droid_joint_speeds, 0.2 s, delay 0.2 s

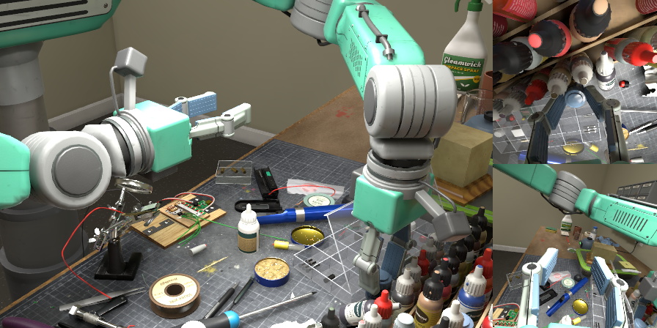R joints 81 28 71 108 56 -20 17, 416 94 216, 0 100 0, 100 0 0, 48. L joints 74 17 97 63 -104 -85 -140, 625 144 48, 0 0 -100, -10 -99 0, 29. Torso joints 328. Base. Camera 838 -309 440, -62 64 -46, 72 69 0

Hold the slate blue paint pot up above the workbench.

[0.01, 0.00, 0.01, 0.01, 0.01, 0.01, 0.01, 0.59, 0.25, 0.06, 0.12, 0.16, 0.13, -0.30, 0.07, 1.00, -0.007, 0.000, 0.000, 0.00]
